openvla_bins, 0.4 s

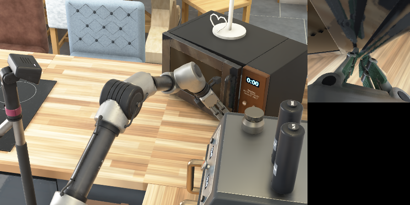R 266 39 2010, 56 56 61, 32 53 -79, 13. Camera 1249, 0 -83 -56

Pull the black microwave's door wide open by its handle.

67 146 100 127 166 154 0
